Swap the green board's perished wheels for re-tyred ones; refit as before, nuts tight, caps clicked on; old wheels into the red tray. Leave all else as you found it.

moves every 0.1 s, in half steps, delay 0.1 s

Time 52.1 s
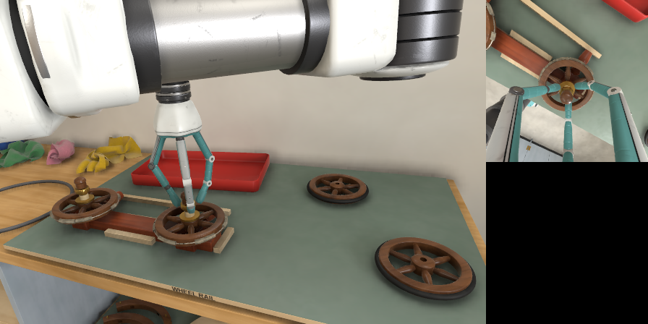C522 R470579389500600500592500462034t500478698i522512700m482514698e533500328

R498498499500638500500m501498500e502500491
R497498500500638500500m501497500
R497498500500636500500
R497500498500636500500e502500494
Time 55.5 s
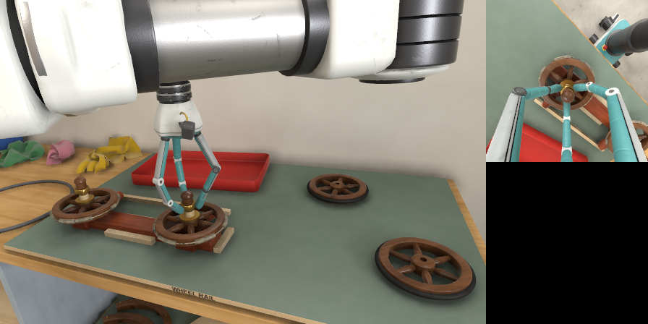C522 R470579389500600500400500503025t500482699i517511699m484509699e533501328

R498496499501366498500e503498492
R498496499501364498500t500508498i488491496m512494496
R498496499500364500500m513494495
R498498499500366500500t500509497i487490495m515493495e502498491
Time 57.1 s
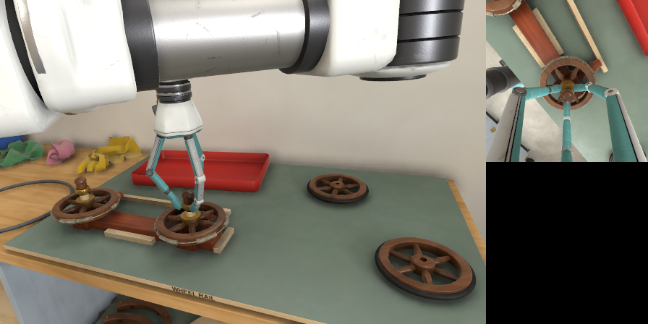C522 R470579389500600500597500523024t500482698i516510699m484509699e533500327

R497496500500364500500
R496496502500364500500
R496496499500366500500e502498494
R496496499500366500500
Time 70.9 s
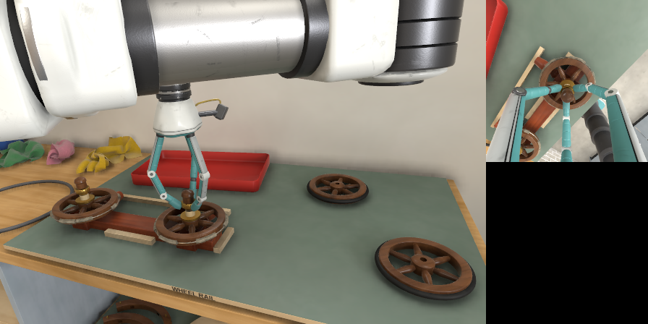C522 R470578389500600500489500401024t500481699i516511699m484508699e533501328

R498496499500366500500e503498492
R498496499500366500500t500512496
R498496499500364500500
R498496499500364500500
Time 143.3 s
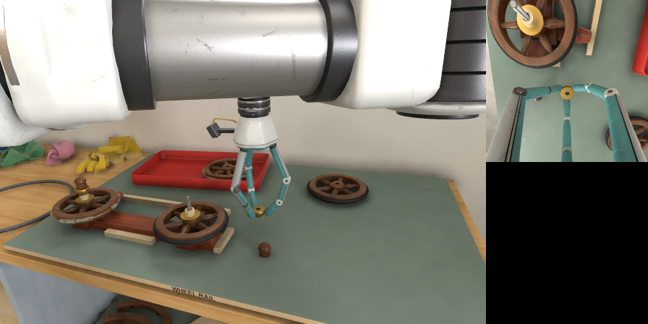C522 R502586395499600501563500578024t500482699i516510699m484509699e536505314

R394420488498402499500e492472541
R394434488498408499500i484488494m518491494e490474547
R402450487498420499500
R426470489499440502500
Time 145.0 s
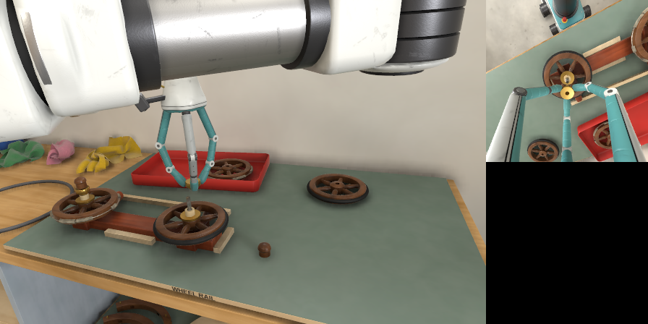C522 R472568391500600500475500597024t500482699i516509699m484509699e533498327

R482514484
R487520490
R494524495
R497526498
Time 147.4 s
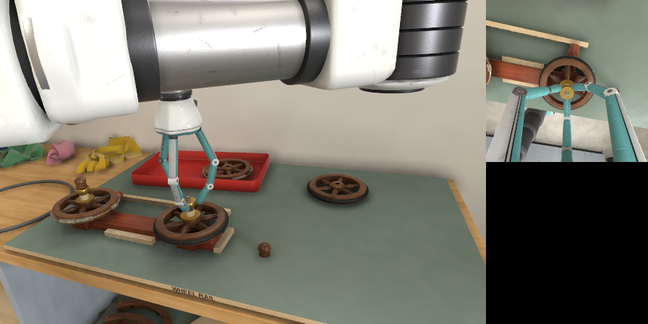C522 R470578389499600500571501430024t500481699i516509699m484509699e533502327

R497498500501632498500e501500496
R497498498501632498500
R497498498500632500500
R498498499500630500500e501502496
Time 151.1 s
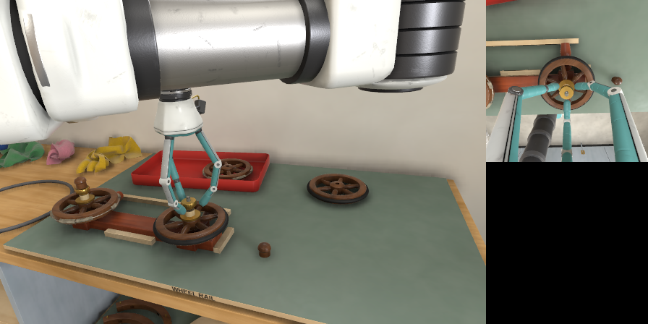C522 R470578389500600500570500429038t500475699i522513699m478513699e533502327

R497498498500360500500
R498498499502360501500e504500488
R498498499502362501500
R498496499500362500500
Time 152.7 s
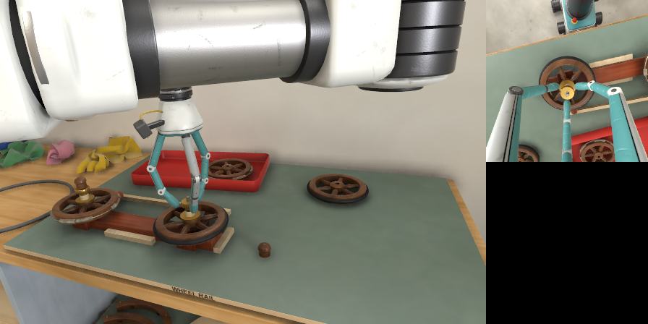C522 R470578389500600500454500589038t500475699i522513699m478513699e533502327

R496498499500504500500t500504500i496498500m504497500
R497498498500508500500t500509500i492495500
R497498498500518500500t500504500i496498500m504498500
R498498499501530498500t500504500i496498500m504498500
R497498500501550498500t500499500i501500500m504498500
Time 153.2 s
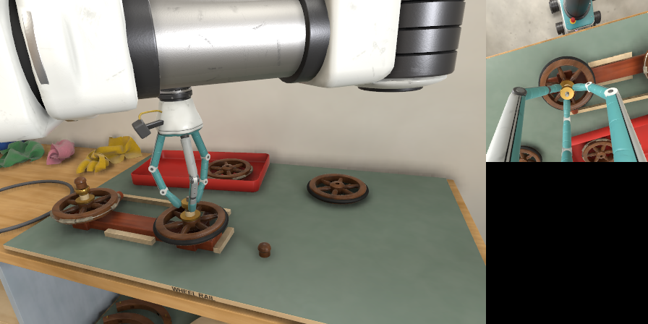C522 R470578389499600500461500592028t500480699i517510700m482511699e533502327

R497498500500572500500t500501500i497499499m502498499
R498498499500600500500t500506498i490496497m506495497e503498492
R497498498500620500500t500511497i485494495m510492496
R497498498500630500500t500510497i486494496
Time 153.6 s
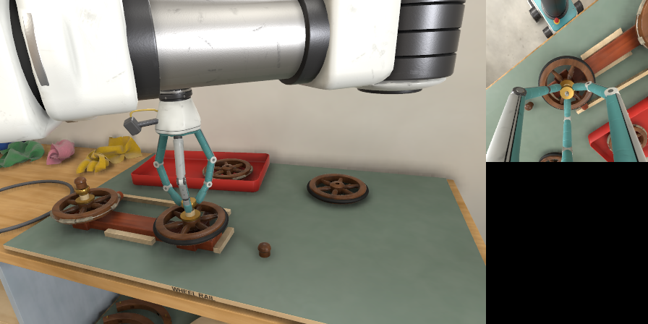C522 R470578389500600500500500600027t500480699i518509699m484511699e533503327

R497498498500634500500
R498498499500634500500e502500491
R498496499500636500500i487493495m511491496
R498496499500636500500t500511497i485492495m512490496
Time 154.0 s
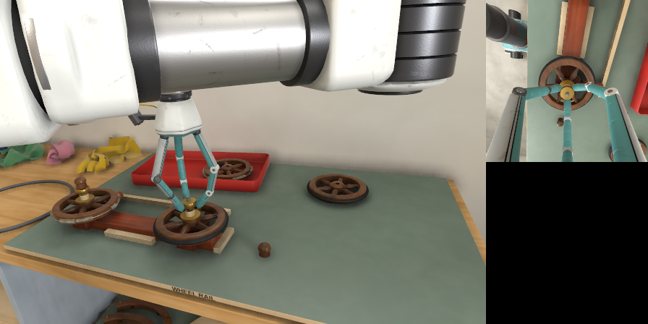C522 R470578389500600500574500567025t500481699i517509699m484510699e533503327

R497498498500636500500t500513496i483491494m514489495e503502492
R497498498500634500500i482491494m514489494
R497498498500634500500
R497496498500634500500e502498494
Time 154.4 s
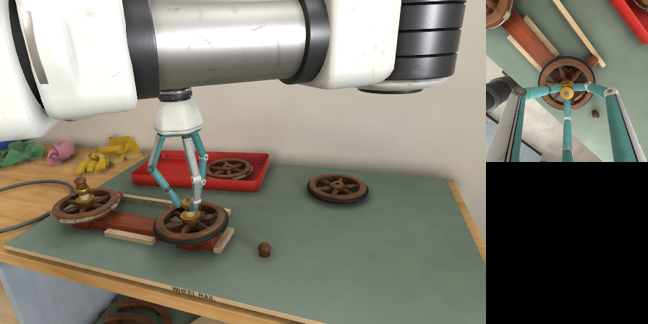C522 R470578389500600500599500488025t500481699i516509699m484510699e533503327

R497498498500636500500t500513496m514488494
R497498498500636500500
R498496499500636500500
R498496499500634500500e501498496
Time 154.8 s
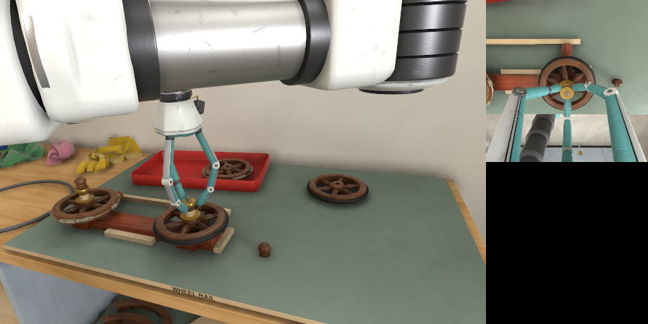C522 R470578389500600500556500417024t500481699i516509699m484510699e533503327

R497498500498634499500
R496498499498634499500
R496498499500636500500t500512496i485493495m513490495
R497498500500636500500t500513496i484491494m514489494e502498494
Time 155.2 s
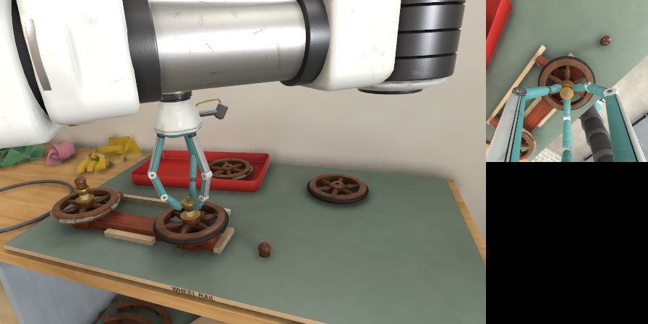C522 R470578389500600500474500403024t500481699i516509699m484510699e533503327

R498498499500636500500i483491494
R498496499500634500500
R498498499500634500500m515488494
R498498499500636500500
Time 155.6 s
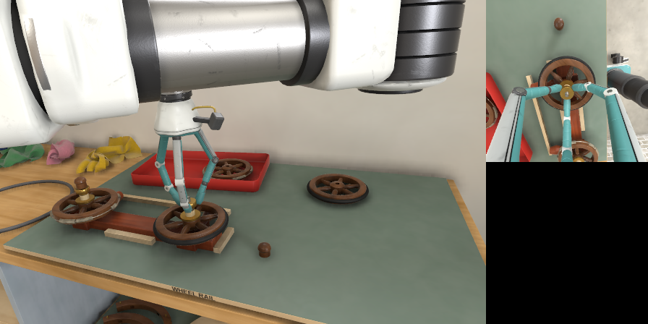C522 R470578389500600500410500457024t500481699i516509699m483510699e533503327

R497498500498632499500t500508497i489494496m510492496
R497498500498616499500t500510497i487493495m511491496e500500497
R498498499500590500500t500508498i488494496m510492497
R497496498500556500500m509492497
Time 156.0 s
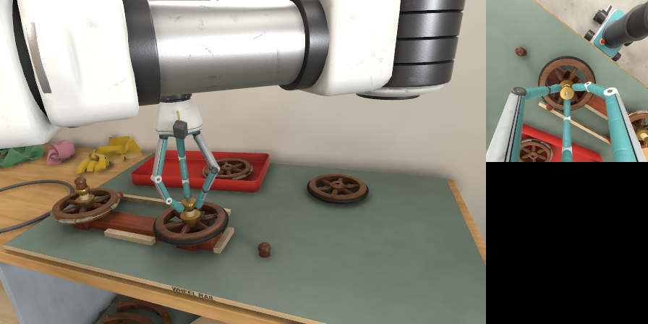C522 R470578389500600499410500543025t500481699i517509699m484510699e533504327

Rt500510497i485493495m510491496
Rt500509498i488494496m510491496
hold
hold
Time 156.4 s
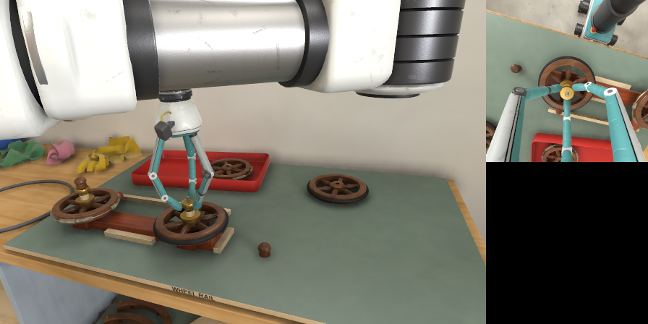C522 R470578389500600499418500558025t500481699i517509699m483510699e533504327

R498498499501494498500t500504499i494497498m505496498
R498498499501484498500t500500499i499500500m501500500
R498498499500460500500t500499500i501500500m499500500
R498498499500432500500t500499500i501501500m499500500
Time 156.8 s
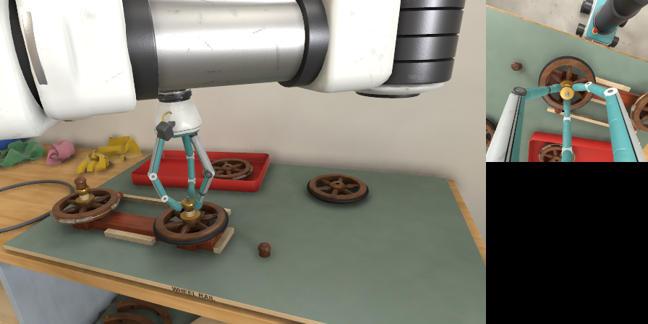C522 R470578389500600500415500552027t500480699i517510700m483511700e533504327

R498498499500402500500t500498500i502500500m498501500e502498494
R497498498500380500500t500497500i502501500m498502500
R496496499500368500500i503501500m497502500
R496496499500364500500t500498500i503502500e501498496
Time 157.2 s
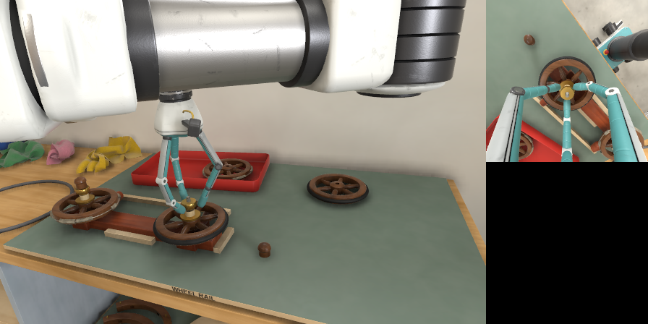C522 R470578389500600500400500492032t500477699i520511700m480512700e533504327

R496498499501362498500t500498500
R497498498501362498500
R497498498500362500500e503500492
R498498499500364500500
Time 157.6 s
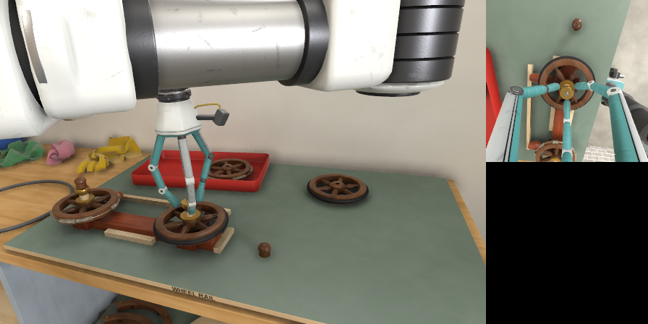C522 R470578389500600500442500418037t500475699i522513700m479512700e533503327

R497498500500364500500
R497498500500364500500e503498492
R497498498500362500500
R498498499500362500500
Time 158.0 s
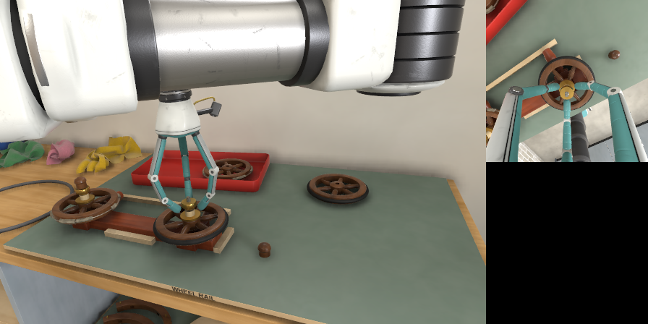C522 R470578389500600500525500403037t500475699i522513700m479512700e533503327

R497498498500364500500e504498491
R498498499500364500500
R496498499500364500500
R497496500502362501500
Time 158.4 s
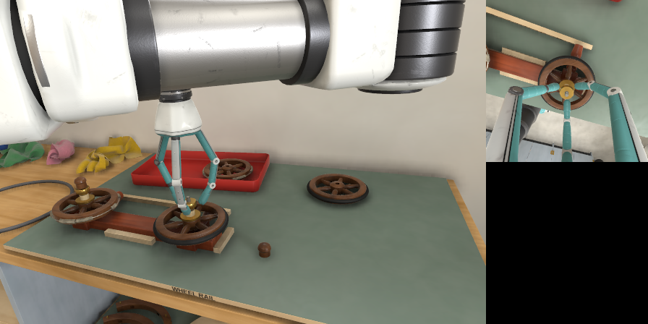C522 R470578389500600500590500457037t500475699i522513700m479512700e533503327

R497496500502362501500e502498491
R498498499500362500500
R497498498500364500500
R497498498500364500500e502498494
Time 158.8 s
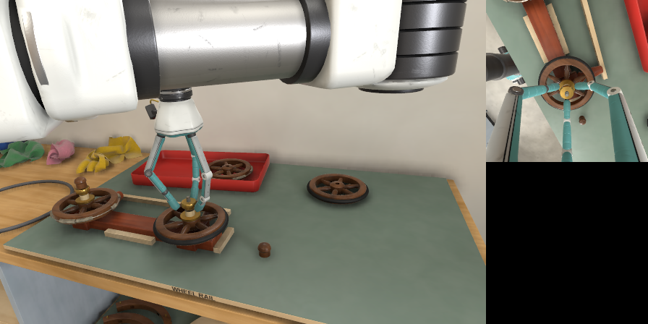C522 R470578389500600500591500541037t500475699i522513700m479512700e533503327

R498498499500364500500
R498498499500362500500
R497498500500362500500
R496498499500366500500e501500496
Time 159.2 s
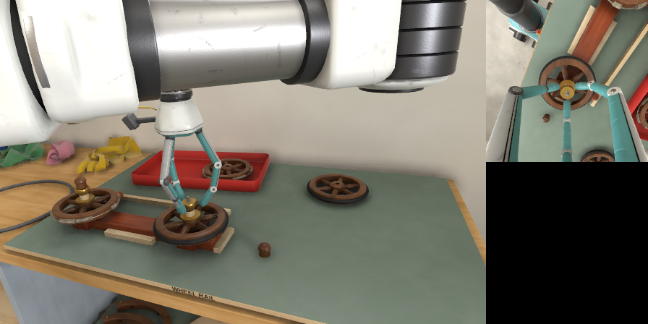C522 R470578389499600500527500596037t500475699i522513700m479512700e533502327

R496498499500384500500
R496498499501410498500
R498498499501446498500
R498498499500474500500
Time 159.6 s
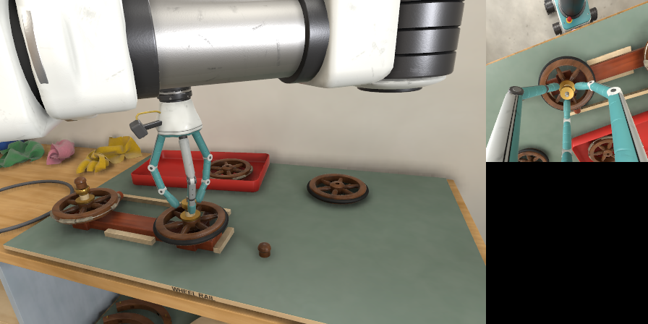C522 R470578389500600500460500592037t500475699i522513700m479512700e533502327

hold
hold
hold
R496496499500506500500t500501501i497498500m503499500
R496496499500510500500t500507501i495497500m504497500
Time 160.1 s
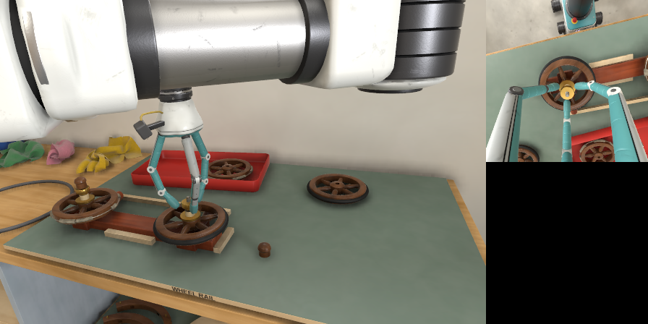C522 R470578389500600500454500589037t500475699i522513700m479512700e533503327

R498498499500518500500t500504500m504497500
R498498499501528498500t500506500i495497500m504497500
R498498499501550498500t500503499i498499499m502499499e502496494
R497498498500574500500t500507498i491496497m507496497
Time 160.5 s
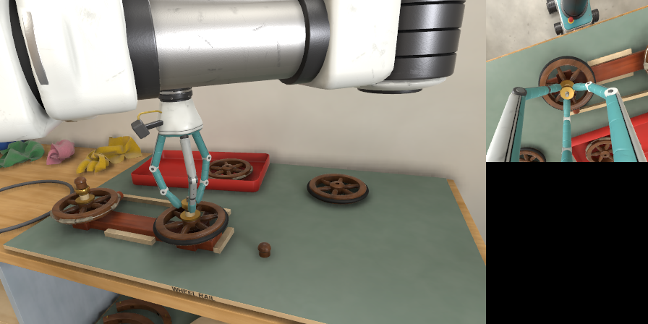C522 R470578389500600500464500593028t500480700i518510700m482510700e533503327

R496498499500600500500t500511496i485493494m512492495
R497498500500620500500t500510497i486494496
R497498500500630500500e502498494
R498496499500634500500
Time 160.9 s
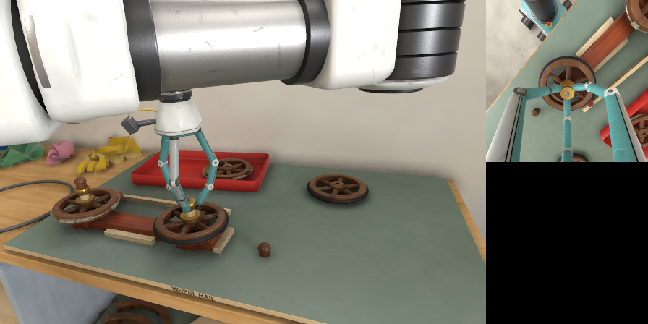C522 R470578389500600500521500598024t500482699i517509699m484510699e533503327

R498496499500634500500
R498498499500634500500t500511497i486494495m513492496
R498498499500636500500t500510497m512492496
R498498499500636500500e500500493
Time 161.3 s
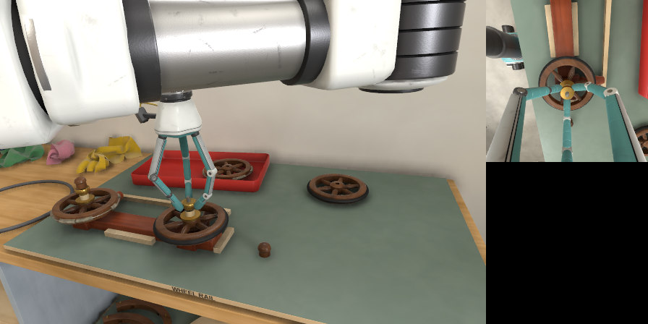C522 R470578389499600500587501549024t500482699i517509699m484509699e533503327

R498498499500636500500t500509497i487495496m510493496
R498498499500634500500t500511497i485494495m512492496
R498498499500634500500t500512496i484494494m514491495e501500496
R498498499498636499500t500514495i482492493m516490494
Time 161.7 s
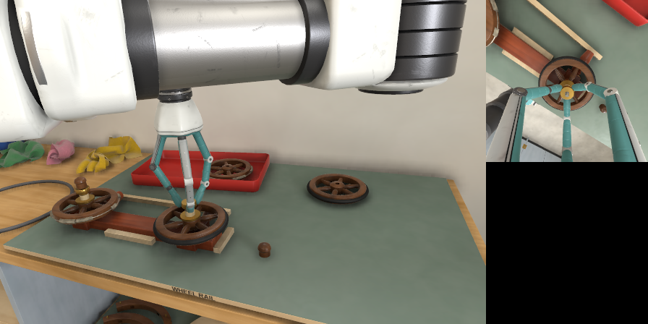C522 R470578389499600500590501457024t500482699i516509699m484509699e533503327

R497496498498636499500t500512496i484494495m514491495
R497496498500636500500t500513496i483492494m516490494
R497498498501634498500e502500494
R497498498501634498500t500511497i485494495m514492495
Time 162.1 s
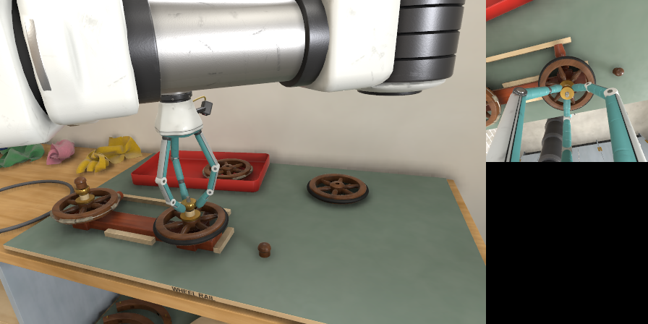C522 R470578389500600500536500407024t500482699i516509699m484509699e533503327

R497498498500634500500t500513496i484493494m516491494
R497498498500636500500i483492494e502500494
R498498499500636500500m516490494
R497496498500636500500t500512497i485493495m514491495
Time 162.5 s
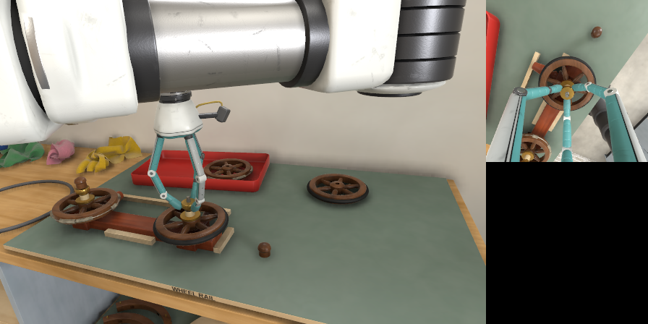C522 R470579389500600501453500412024t500482699i516509699m484509699e533503327

R497498498500634500500t500513496i483492494m516490494
R497498498500634500500e501502496
R497498500500634500500t500511496i485494495m514492495
R497496500500632500500t500512496i484493494m516491494
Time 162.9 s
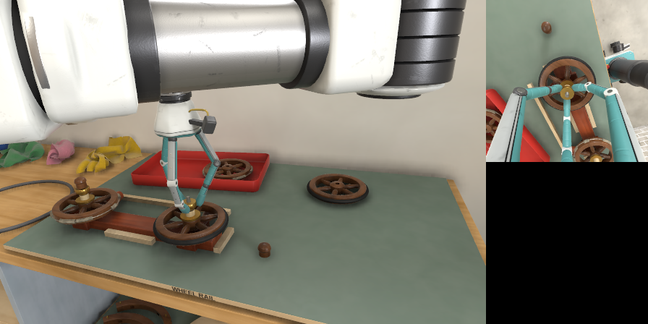C522 R470579389500600500403500477024t500482699i516509699m484509699e533504327

R497496498500616500500t500513496i483492494m516490494e502502494
R496496499500592500500t500511497i485494495m513491495
R496496499500556500500t500508498i487495496m511492496
hold
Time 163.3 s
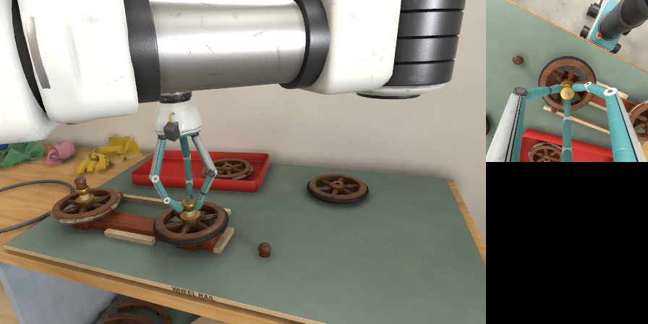C522 R470579389500600500413500549024t500482699i516509699m484510699e533504327

Ri488495496m511493496
Rt500509497
hold
Rt500507498i491497497m508495497
R498498499500494500500t500502499i497499499m503498499
R498498499500484500500t500499500i501500500m499500500
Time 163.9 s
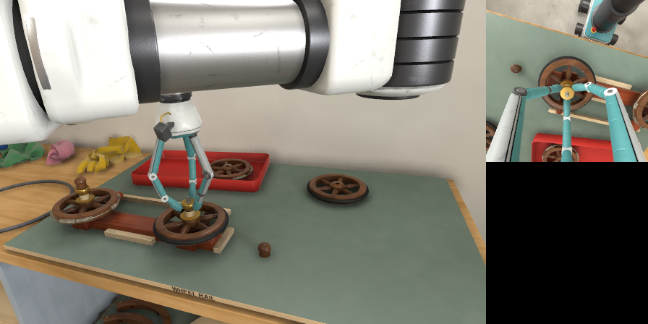C522 R470579389500600500419500558024t500482699i516509699m484509699e533504328

R497498500500460500500t500499500i501500500m499501500
R496498499500432500500t500498500i501501500m499501500e502498494
R497498498500402500500t500498500i502501500m498502500
R497496498500380500500t500496500i503502500m497502500
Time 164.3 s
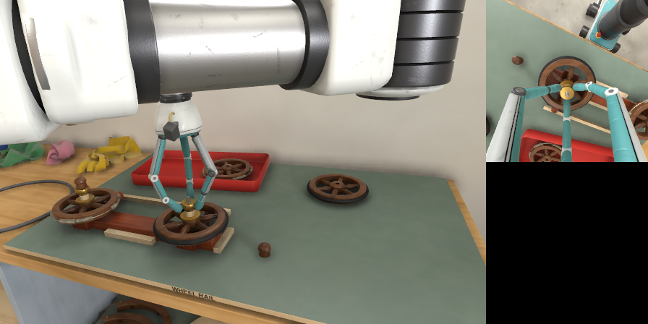C522 R470579389500600500408500538029t500480699i518511699m482510699e533504328

R498498499500368500500e502496494
R498498499500364500500i502501500
R497498500501362498500t500499500
R496498499501362498500
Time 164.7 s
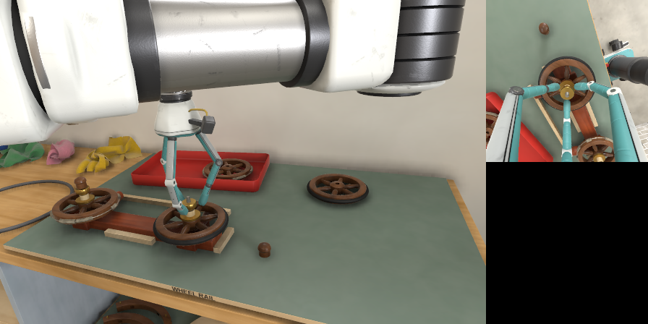C522 R470579389500600500408500461036t500476699i521512699m479512699e533503327

R497498498500362500500m499501500e503498492
R497498498500362500500
R498498499500364500500
R497496500500364500500
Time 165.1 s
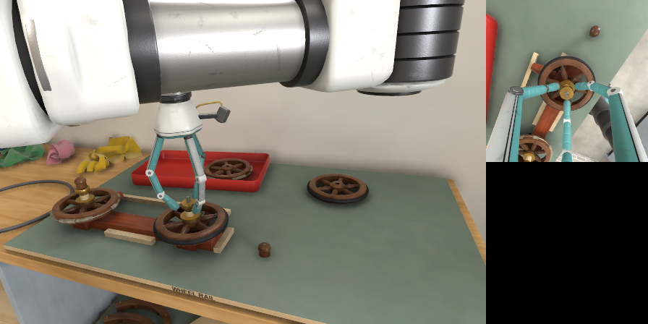C522 R470579389500600500471500404037t500475699i521512699m478513699e533503328

R498498499500364500500e502498491
R497498500500362500500
R497498498500362500500
R497498498500362500500
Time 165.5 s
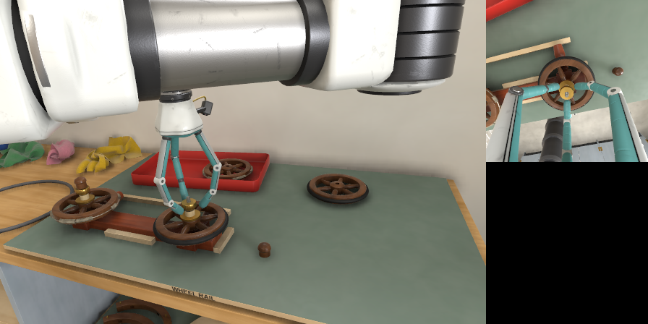C522 R470578389500600500555500416037t500475699i521512699m478513699e533503327

R498498499502362501500e503498490
R498498499502362501500
R497498498500364500500
R496496499500364500500
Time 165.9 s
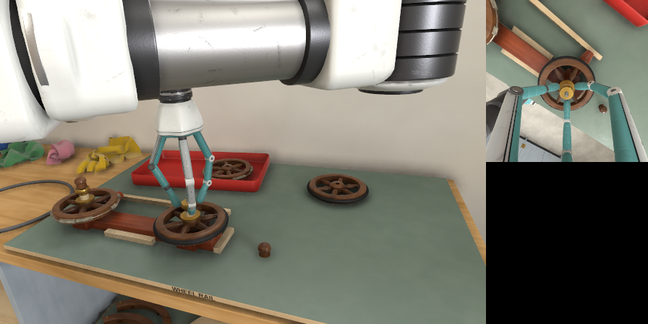C522 R470579389500600500599500488037t500475699i521512699m478513699e533503327

R497498500500362500500e501498496
R497498500500362500500
R498498499500362500500
R497498498500364500500
